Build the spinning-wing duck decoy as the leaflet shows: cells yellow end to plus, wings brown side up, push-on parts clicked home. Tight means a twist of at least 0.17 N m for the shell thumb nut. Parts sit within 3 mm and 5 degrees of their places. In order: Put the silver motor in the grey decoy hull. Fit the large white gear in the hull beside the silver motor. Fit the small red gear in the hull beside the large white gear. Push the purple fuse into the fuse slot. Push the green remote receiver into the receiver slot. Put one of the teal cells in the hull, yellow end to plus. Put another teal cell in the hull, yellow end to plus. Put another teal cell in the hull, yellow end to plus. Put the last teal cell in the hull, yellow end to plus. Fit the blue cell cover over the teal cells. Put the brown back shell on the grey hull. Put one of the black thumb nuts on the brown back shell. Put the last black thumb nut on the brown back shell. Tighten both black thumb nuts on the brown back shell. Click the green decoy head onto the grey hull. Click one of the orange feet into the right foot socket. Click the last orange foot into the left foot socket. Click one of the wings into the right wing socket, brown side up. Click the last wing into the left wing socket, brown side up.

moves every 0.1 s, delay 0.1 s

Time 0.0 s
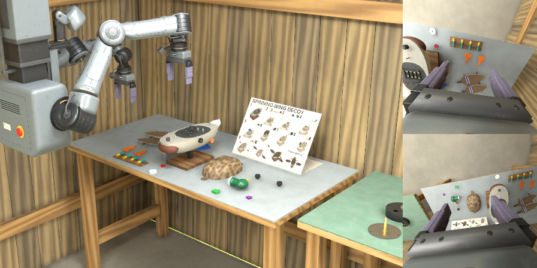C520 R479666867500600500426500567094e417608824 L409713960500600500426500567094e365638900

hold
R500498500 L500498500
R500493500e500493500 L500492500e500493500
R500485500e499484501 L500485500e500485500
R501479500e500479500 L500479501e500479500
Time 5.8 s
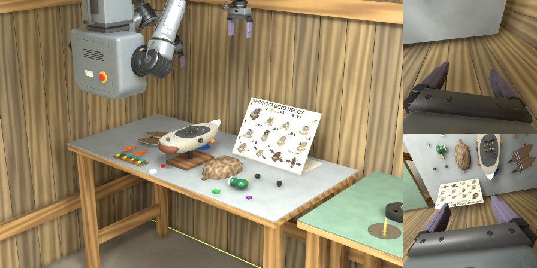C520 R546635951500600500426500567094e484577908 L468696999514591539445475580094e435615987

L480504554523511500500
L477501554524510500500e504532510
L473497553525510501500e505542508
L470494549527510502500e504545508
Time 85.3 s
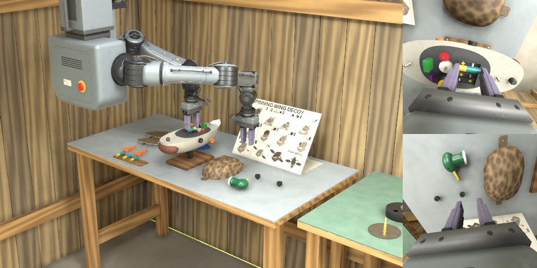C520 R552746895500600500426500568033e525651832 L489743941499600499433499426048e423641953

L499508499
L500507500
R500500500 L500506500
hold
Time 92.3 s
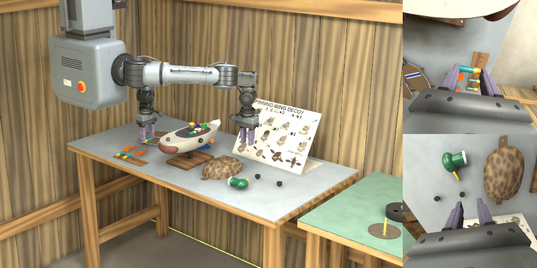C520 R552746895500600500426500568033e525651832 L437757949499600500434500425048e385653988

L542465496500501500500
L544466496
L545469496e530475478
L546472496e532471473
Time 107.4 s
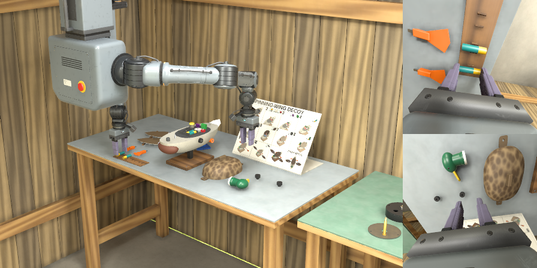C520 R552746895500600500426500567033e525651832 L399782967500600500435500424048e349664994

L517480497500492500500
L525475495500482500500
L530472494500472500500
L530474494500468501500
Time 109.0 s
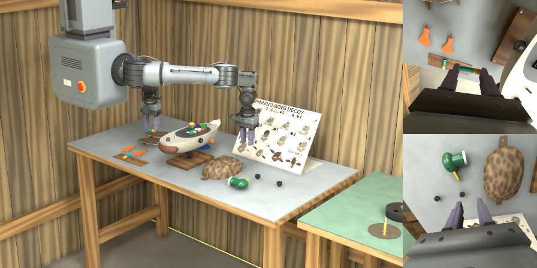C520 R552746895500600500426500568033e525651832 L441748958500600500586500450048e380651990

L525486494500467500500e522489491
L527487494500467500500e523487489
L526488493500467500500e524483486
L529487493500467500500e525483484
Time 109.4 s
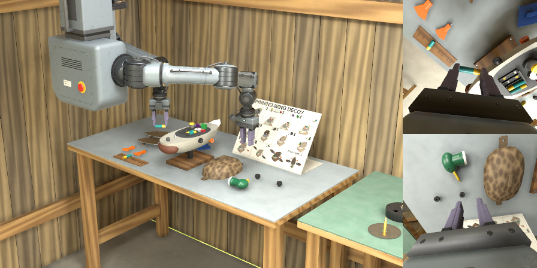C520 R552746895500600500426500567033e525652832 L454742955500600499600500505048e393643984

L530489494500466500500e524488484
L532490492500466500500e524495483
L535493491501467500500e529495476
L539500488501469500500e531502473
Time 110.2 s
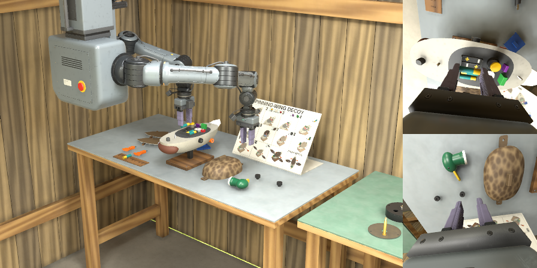C520 R552746895500600500426500568033e525651832 L482741948500600500567500574048e415643965

L503502499500500500500
L500500500
hold
hold
hold
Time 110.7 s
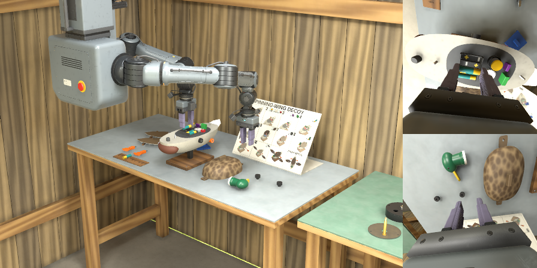C520 R552746895500600500426500567033e525651832 L483742947500600500567500574048e416645963

L500501501
L499502501
L499503500
L499503500
L500504500
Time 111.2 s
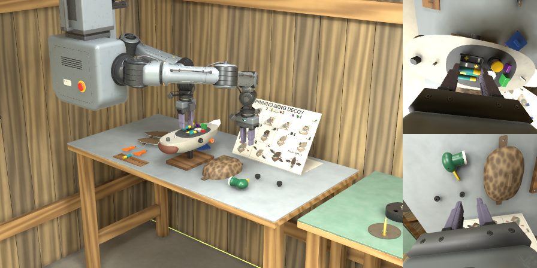C520 R552746895500600500426500567033e525651832 L482743947500600500567500574048e416646963

L500504500
L500504499
L499503499
L500505500
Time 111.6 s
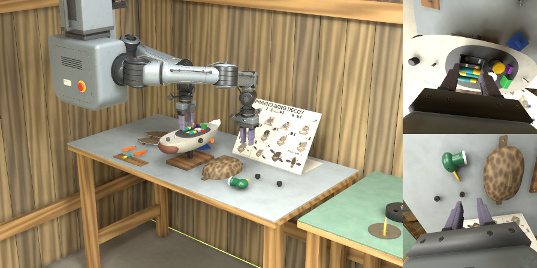C520 R552746895500600500426500568033e525651832 L482745947500600500567500574048e416647963

L500507501
L500505500
hold
hold
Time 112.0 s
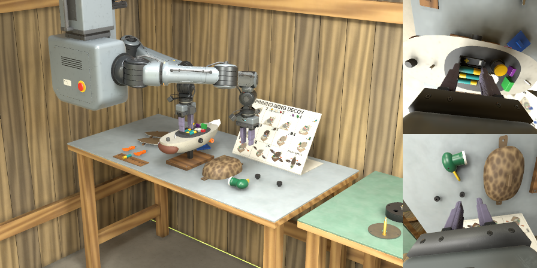C520 R552746895500600500426500567033e525651832 L482747947500600500567500574048e417648962

hold
hold
L500500500499500500510
L500500500499500500505
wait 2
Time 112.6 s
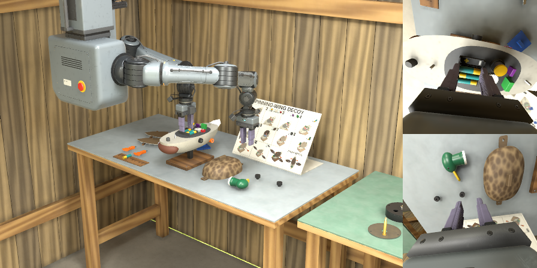C520 R552746895500600500426500567033e525651832 L482747947500600499567501574048e416648963

hold
hold
L500495500
L500487500
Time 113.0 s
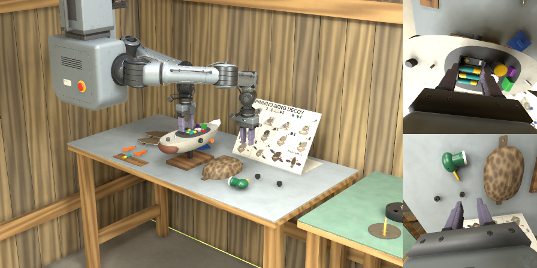C520 R552746895500600500426500567033e525651832 L482746947500600499567501574053e416648963

L500480501
L500478500
L494481501e494483507
L484487502e488481513
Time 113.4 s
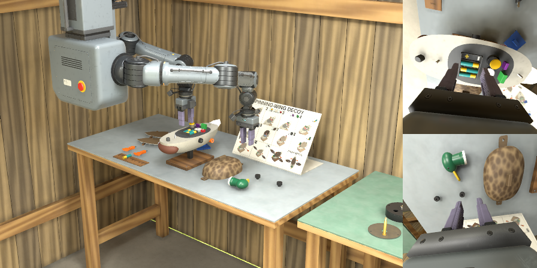C520 R552746895500600500426500568033e525651832 L481737947500600499567501574053e415642965

L470497505501500500512e479487522
L456509507e470497530
L449518508e466503531
L449522508
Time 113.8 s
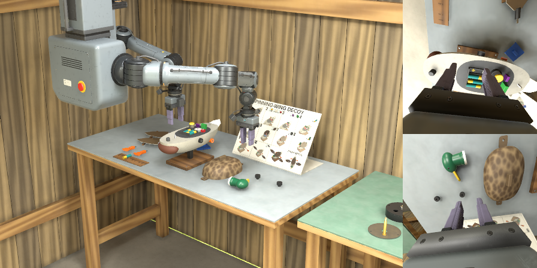C520 R552746895500600500426500567033e525651832 L467739950500600500567500574065e407639973

L450524507
L451525507
L451526508
L451527508
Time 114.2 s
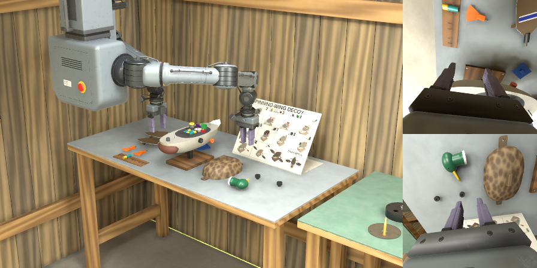C520 R552746895500600500426500567033e525652832 L444750953500600500567500574065e391643985

L451528507e468511514
L453528507e469512511
L453529508
L453531507e461522509
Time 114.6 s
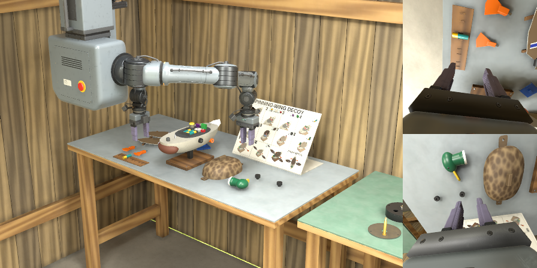C520 R552746895500600500426500568033e525651832 L420764957500600500567500574065e372651993

L461527506e463523506
L473520504e473517503
L486512502e487508501
L495505501e496503500
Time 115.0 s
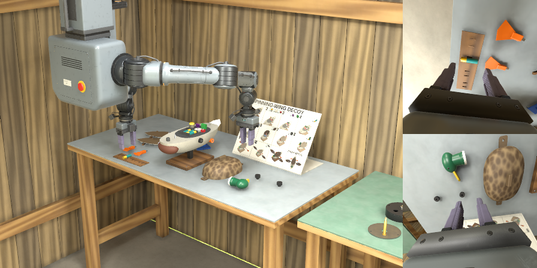C520 R552746895500600500426500567033e525651832 L408773958500600500567500574065e361658994

Le499501500
hold
hold
L500514500500498500500
L500527501500496501500
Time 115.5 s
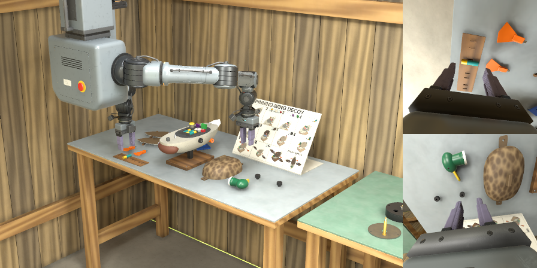C520 R552746895500600500426500568033e525651832 L408774959500600500567500574065e360660994

L500525500
L501515500e499512498
L500508501e495511498
L499504500e494508499
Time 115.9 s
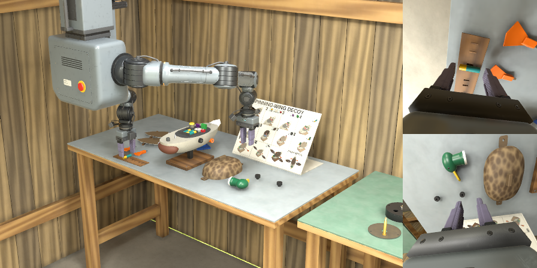C520 R552746895500600500426500568033e525651832 L408783959499600500564501576065e362666993

hold
hold
L501500500
L501500500500499500460
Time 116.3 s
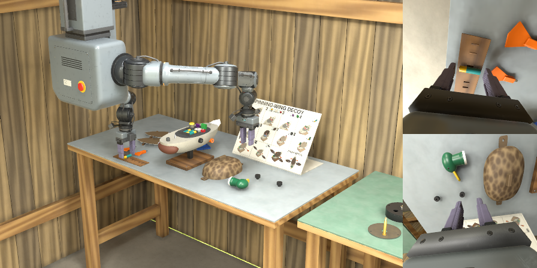C520 R552746895500600500426500567033e525651832 L408784959499600500565501576065e360668992

L500500500500499500460
L500500500500500500460
L500500500500500500460
L500500500500500500460
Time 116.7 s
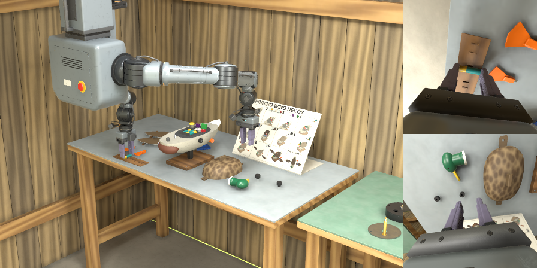C520 R552746895500600500426500567033e525651832 L408784959499600500564501577049e360668992

L500500500500500500490
L500500500500500500490
L500500500500500500490
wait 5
L500496500
L501491500
L505484500
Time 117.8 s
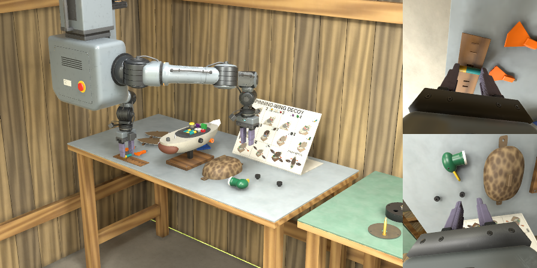C520 R552746895500600500426500567033e525651832 L408783959499600500564501577048e360667992

L510477500
L521470501500501500500
L530466500
L536465500
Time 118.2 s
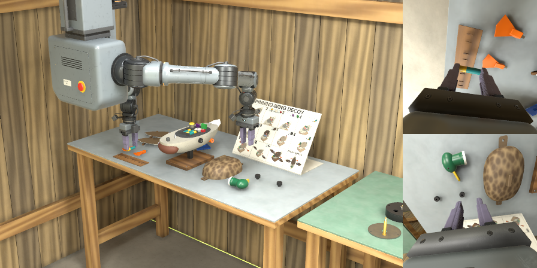C520 R552746895500600500426500567033e525651832 L414772959500600500565500576048e362662993

L538467500e530480496
L540469499500501500500
L541471499
L541473498500501500500
